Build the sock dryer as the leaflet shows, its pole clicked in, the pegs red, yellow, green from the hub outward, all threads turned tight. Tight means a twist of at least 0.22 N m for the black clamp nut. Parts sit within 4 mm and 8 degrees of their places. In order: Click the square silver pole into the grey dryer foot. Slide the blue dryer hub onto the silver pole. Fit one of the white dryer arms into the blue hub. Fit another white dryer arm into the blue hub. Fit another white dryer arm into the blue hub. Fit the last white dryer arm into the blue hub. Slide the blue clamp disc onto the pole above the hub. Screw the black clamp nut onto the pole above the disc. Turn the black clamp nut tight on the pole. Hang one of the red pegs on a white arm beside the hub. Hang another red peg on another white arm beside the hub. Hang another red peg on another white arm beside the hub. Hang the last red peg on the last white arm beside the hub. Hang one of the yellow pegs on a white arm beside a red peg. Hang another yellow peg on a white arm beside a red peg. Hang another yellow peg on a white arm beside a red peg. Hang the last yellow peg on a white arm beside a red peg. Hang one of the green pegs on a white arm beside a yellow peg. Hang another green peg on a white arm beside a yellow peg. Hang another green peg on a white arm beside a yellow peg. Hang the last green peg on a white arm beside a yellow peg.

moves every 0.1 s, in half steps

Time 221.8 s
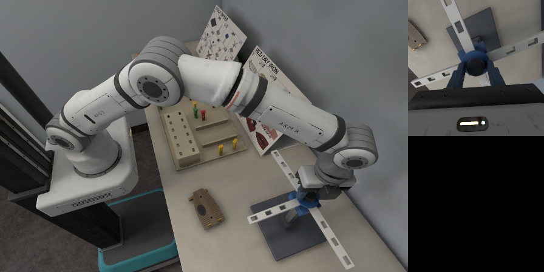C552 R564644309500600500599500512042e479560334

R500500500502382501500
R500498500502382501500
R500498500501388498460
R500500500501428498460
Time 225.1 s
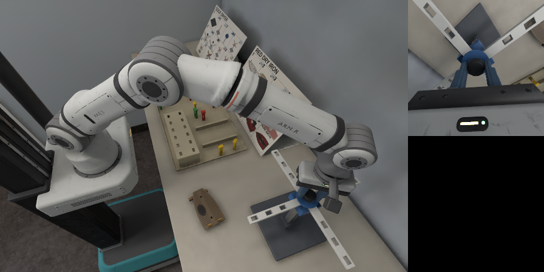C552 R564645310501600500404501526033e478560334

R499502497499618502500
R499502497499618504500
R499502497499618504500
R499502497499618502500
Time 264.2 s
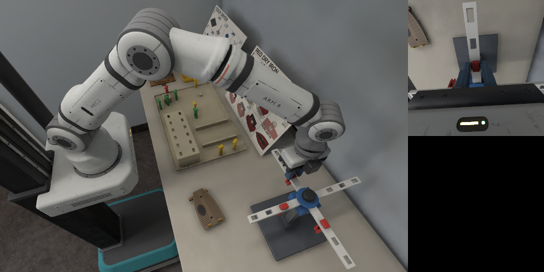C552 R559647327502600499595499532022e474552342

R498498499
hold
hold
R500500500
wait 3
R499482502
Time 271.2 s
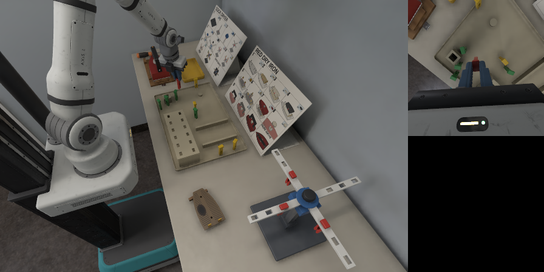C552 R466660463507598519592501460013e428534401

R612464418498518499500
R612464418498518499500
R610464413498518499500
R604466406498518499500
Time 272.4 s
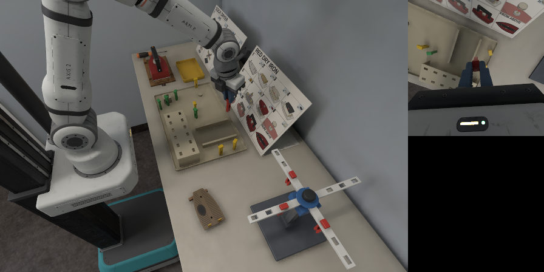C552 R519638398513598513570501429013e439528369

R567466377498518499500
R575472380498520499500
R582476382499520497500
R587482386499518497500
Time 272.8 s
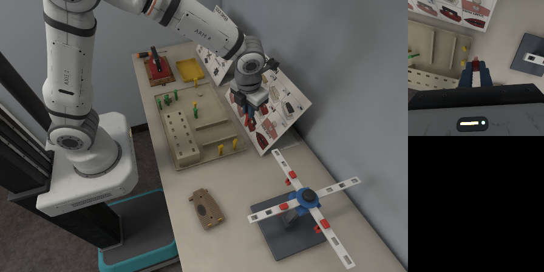C552 R532633377515598512562500421013e443529360

R591484387499518497500
R594486391500518500500
R596488391500518500500
R596488391501518498500
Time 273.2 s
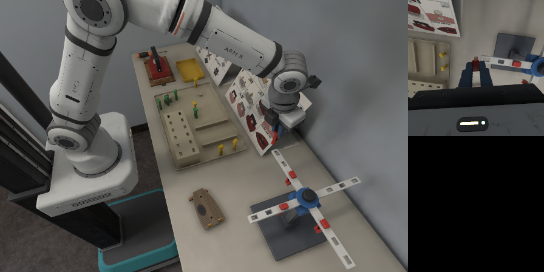C552 R552629351516598510550501413013e455535352

R594488392499518497500
R594486392499518497500
R594488392499518497500
R592494396501518498500
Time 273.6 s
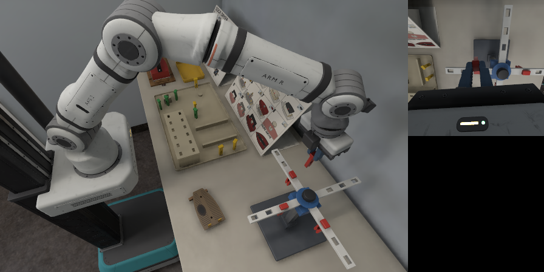C552 R571626328518598508539500408013e469547343

R585502404501516498500
R562514430501512498500
R535522459499508497500
R514516484
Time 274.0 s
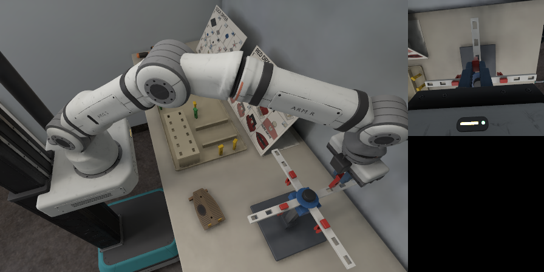C552 R582629315519598506531500405013e480562335

hold
hold
hold
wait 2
R500510500
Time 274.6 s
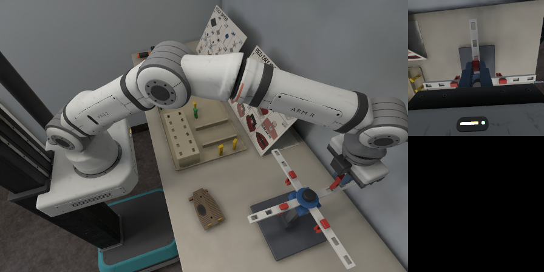C552 R582630315520598506531499405013e481563335

R499520502499498502500
R499532502
R500538500499500502500
R498552499
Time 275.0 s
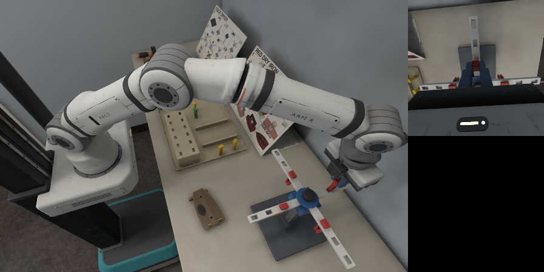C552 R582634315519598506532500405013e482564335

R500560500
R500552500
R500532500
R500516500
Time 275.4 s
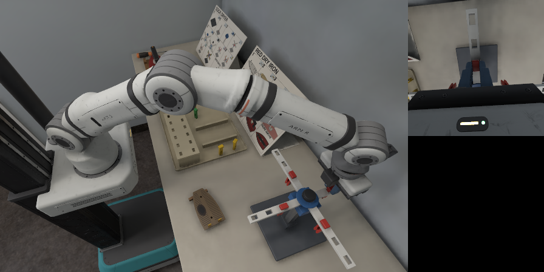C552 R582645315518598506532500405013e483567334

hold
hold
hold
R500498500500500500510
R500500500500500500509
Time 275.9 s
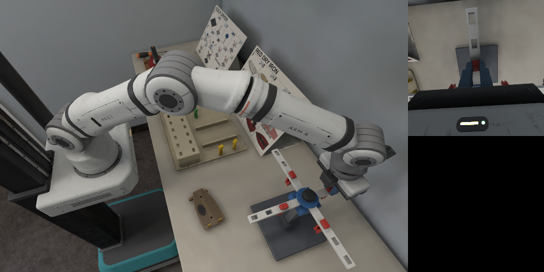C552 R582646315518598506532500405013e484567334

hold
R500500500
hold
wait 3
R497482501
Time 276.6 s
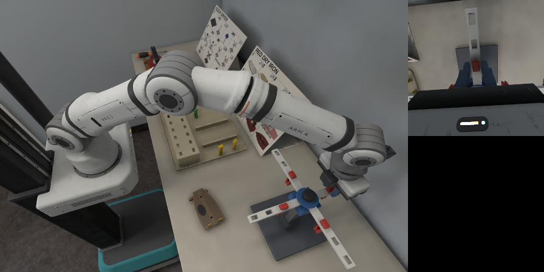C552 R582646315518598506532500405022e484567334

R494468506500500500506
R469460528499498502500
R441468554499496504500
R417478577496496505500
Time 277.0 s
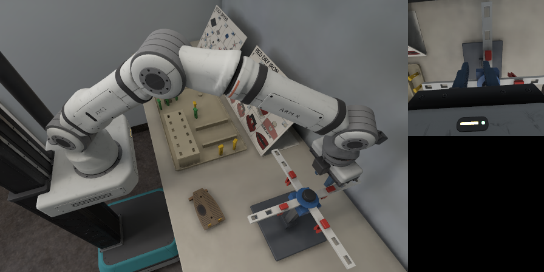C552 R574639323517598505533499406028e478559338

R402490589496494505500
R396498594497494508500
R396502594497494508500
R398510594497494508500
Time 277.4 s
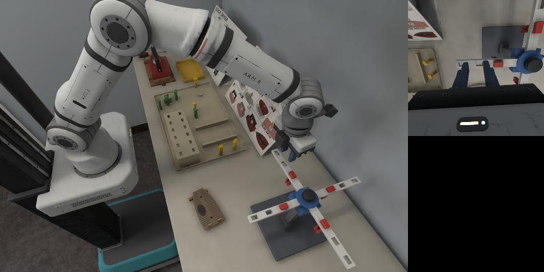C552 R554639342513599503537498407028e465543348

R399520592497494508500
R402534589497494508500
R405546586497494508500
R410562584499494508500
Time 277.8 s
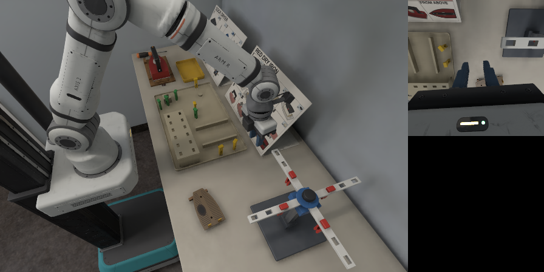C552 R534647361508600502541498409028e455535356

R414574578499494508500
R420582574497494508500
R424586569497494508500
R427590564497496508500
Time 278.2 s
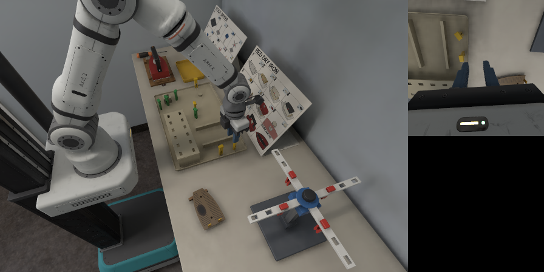C552 R519664377503600500545499411028e456536364

R436590556498496506500
R457572538501496504500
R476550519501498503500
R492526506
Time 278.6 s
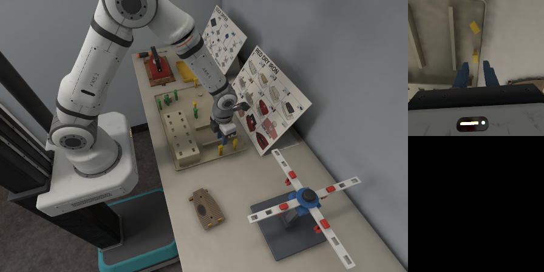C552 R511678384500600500546500411028e461541371

hold
hold
R500498500
R500500500
R500508500
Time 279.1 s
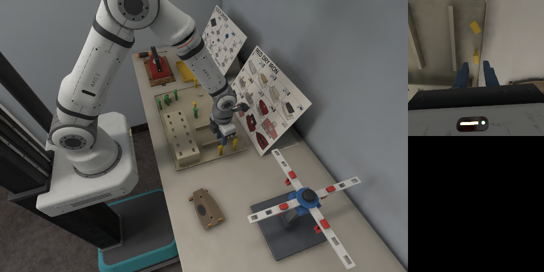C552 R511678384500600500546500411028e462542371

R498520499500502500500
R499536497500504500500
R500544500
R500538500
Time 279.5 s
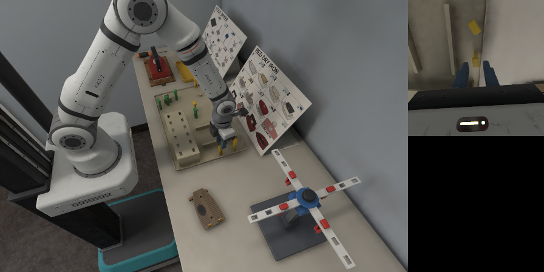C552 R511685384500600500545500410028e466545372

R500526500
hold
R500504500
R500500500
R500500500500500500472
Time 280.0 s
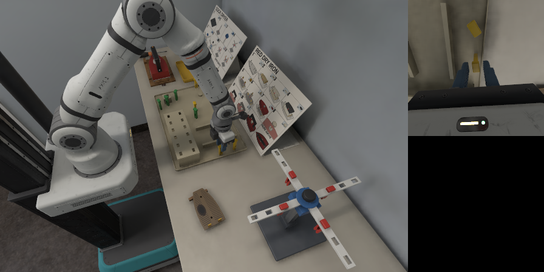C552 R511688384500600500545500411028e469548373

hold
hold
hold
hold
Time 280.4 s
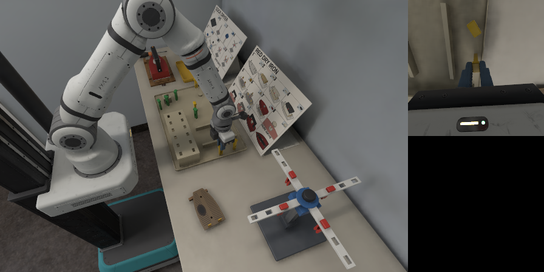C552 R511688384500600500545500410014e469548373

hold
hold
hold
R500482500
R501462496
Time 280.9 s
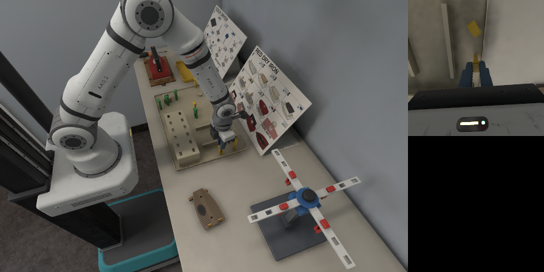C552 R511686384500600500545500411013e468547373

R505434480500502500500
R512414458
R524412430500504500500
R533420410500504500500
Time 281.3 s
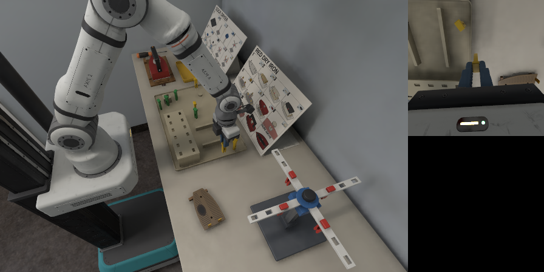C552 R514670373500600501543500410013e459538366

R537430398499506502500
R538432395
R536434394498506499500
R536436394498506499500
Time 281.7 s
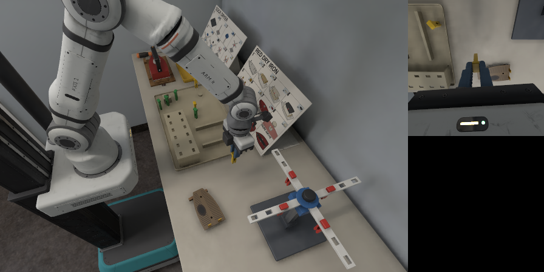C552 R521656351500600500539500408013e454534355

R538436395498506499500
R539436393500504500500
R537434392500504500500
R536434394500506500500
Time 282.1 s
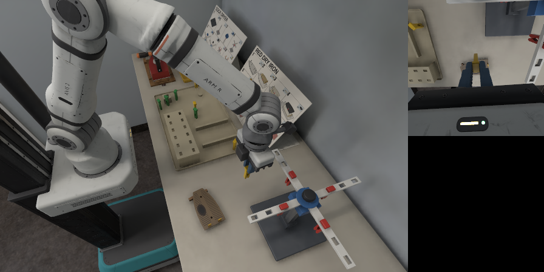C552 R528642329500600501536501407013e452533346

R538436395498506499500
R538438395498506499500
R535446398
R532456407500504500500
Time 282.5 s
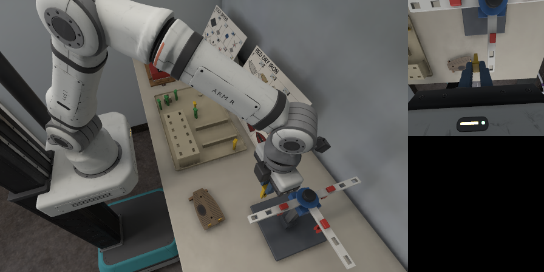C552 R534631310500600500533500406013e453536337

R523482434
R515504463
R505510485498502499500
hold
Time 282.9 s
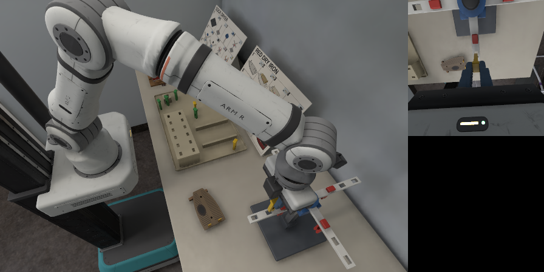C552 R537630301500600500532500405013e456539333

hold
hold
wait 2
R500510500
R502520501
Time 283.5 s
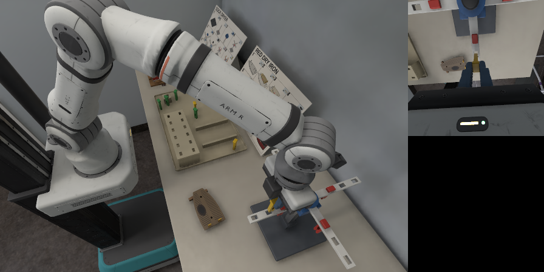C552 R537630301500600500531500405013e456539333

R502532501
R500538500
R500550500
R500558500
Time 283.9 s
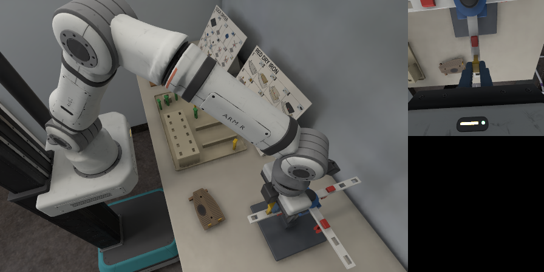C552 R537638301500600500531500405013e459541332

R500552500
R500534500
R500516500
hold
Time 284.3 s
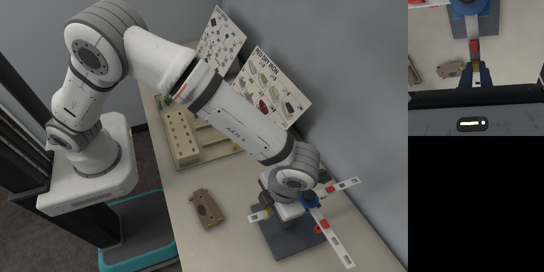C552 R537646301500600500531500405013e462543331

hold
hold
R500500500500500500510
R500500500500500500509
hold
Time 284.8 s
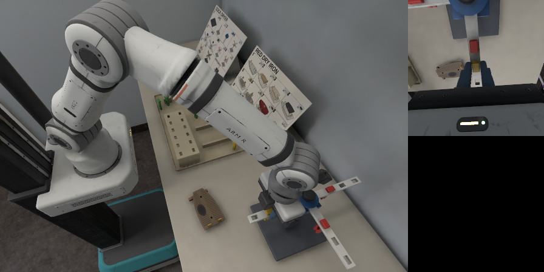C552 R538646300500600500531500405022e462544331

hold
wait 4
R500482500
R499464504500498500500
R497454520499494502500
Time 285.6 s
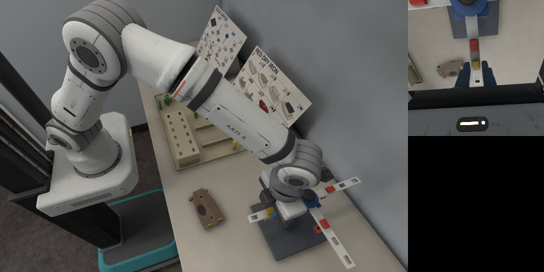C552 R538643301500600500532500405022e460542331

R493462544499490504506
R491488577497484503500
R486520603494480504500
R483540617494476504500
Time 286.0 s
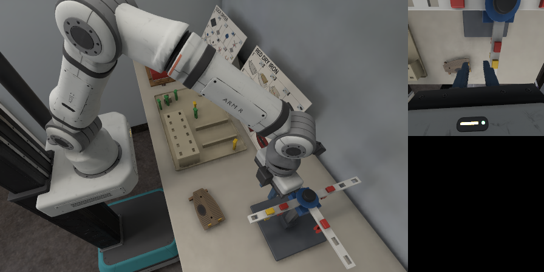C552 R536640315498600497541498409028e458539339

R484548621494476506500
R482550621494474506500
R484552621494474504500
R482552621496476505500
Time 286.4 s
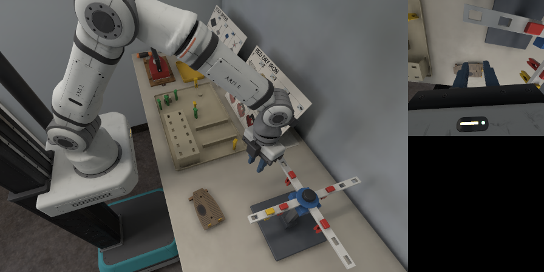C552 R533650340495600492557496418028e460539351

R483552619496476507500
R485550619496476507500
R484550621496474507500
R482550621497474508500
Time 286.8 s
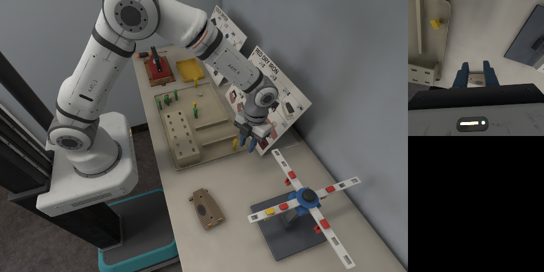C552 R531661365492599487571497429028e465543363

R483552619497476508500
R485556611497478508500
R487558599497480508500
R490550566498486506500
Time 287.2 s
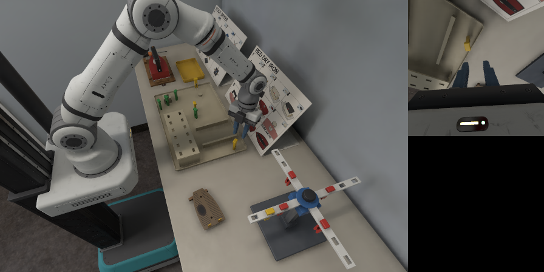C552 R528673388489598483581499442028e471551377

R495540534499492502500
R496522511
hold
hold
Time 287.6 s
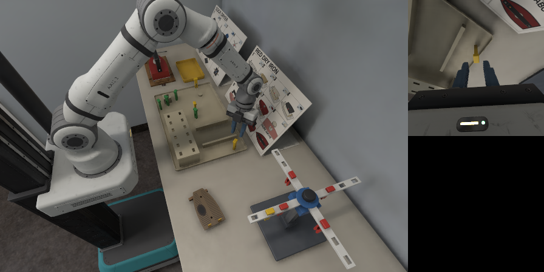C552 R527678393488598482583500445028e473555381

hold
R499510496
R498522493
R495536490
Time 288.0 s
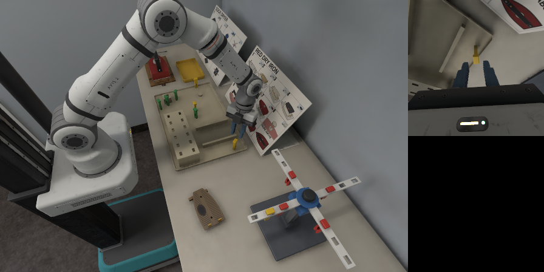C552 R527679392489598482583500445028e474556381

R495540490
R494536492
R497524497
R498512499
